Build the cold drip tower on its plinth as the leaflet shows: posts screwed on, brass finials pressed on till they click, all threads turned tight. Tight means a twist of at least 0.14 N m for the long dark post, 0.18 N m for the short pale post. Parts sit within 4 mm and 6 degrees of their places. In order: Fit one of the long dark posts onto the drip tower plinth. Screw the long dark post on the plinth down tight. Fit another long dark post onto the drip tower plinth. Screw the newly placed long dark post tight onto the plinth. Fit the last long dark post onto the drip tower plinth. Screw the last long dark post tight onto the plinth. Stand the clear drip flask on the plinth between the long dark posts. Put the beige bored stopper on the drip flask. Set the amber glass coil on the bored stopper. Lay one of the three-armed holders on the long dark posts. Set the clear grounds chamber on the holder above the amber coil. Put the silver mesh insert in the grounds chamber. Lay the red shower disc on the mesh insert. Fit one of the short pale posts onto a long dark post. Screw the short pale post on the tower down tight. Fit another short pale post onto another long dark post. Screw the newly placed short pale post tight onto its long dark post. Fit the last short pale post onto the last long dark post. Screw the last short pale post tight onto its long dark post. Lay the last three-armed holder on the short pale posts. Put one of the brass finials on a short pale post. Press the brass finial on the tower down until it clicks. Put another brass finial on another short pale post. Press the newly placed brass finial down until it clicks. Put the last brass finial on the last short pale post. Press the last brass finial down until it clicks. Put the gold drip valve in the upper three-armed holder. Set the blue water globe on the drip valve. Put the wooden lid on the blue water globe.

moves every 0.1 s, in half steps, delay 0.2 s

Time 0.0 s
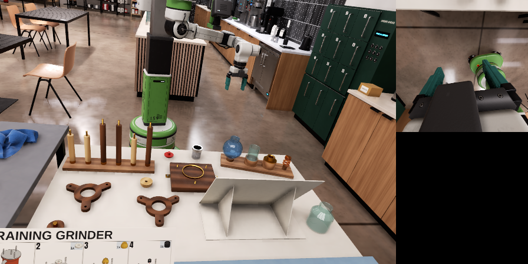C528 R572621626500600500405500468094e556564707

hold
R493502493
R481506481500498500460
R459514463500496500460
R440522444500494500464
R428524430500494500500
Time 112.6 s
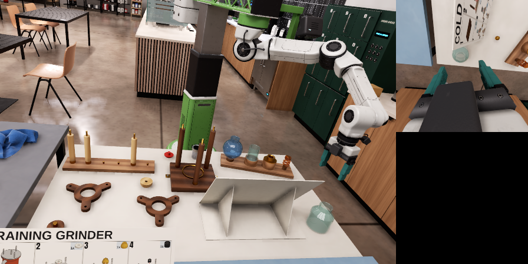C528 R648636453500600500453500588078e645539528

R536594502500468498500e496596497
R522592500500480498500e489592494
R510584502500490500500e485578492
R502570500e485562493
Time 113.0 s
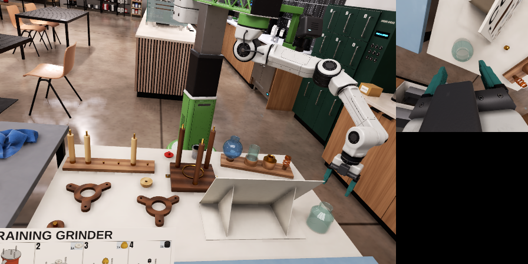C528 R658654453500600500428500570078e646558527

R500546498e487540494
R498528500
hold
hold
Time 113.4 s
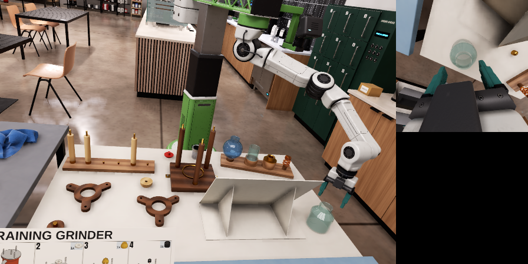C528 R659668453499600500426499568078e642572525

R500500500
hold
hold
hold
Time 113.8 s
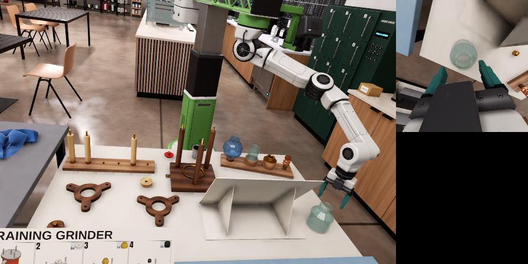C528 R659669454500600500426500568078e642573525

R500498500
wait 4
R499514504
R499528508
R496544510500500498500
R499550506
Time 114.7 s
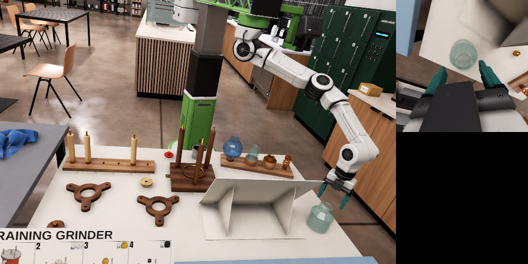C528 R659671454500600500426500568078e642573525

R499544504
R500528500
R500512500
hold
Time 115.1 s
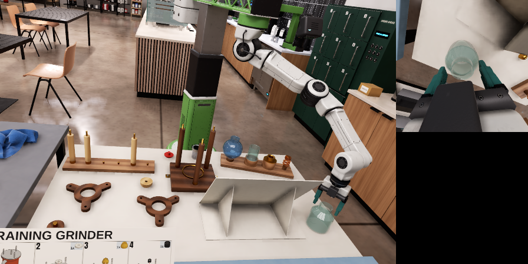C528 R659680455500600500426500568078e639580525

hold
R500498500500500500460
R500498500500500500460
R500500500500500500460
hold
R500500502500500500460
